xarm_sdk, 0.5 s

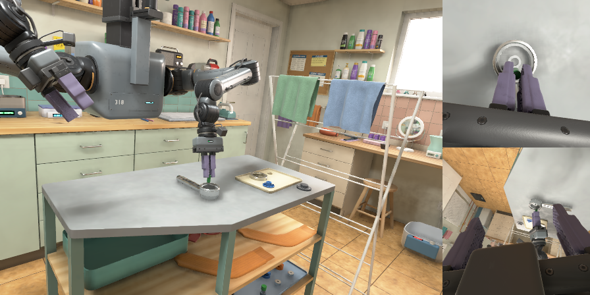R 410 -359 288, 38 51 -77, -91 8 -40, 94. L 472 38 78, 32 -15 -94, -43 -90 0, 10. Base. Camera 1055 -629 380, -62 75 -23, 76 65 10
right.set_servo_cartesian([409.6, -359.1, 287.8, -152.5, 29.3, -80.4])
right.set_gripper_position(850)
left.set_servo_cartesian([471.9, 37.9, 77.6, -179.8, -20.4, -25.7])
left.set_gripper_position(94)
base.move(0.0, 0.0, 0.0)

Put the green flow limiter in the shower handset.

left.set_servo_cartesian([475.8, 37.3, 73.3, -179.8, -20.4, -25.6])
left.set_gripper_position(0)
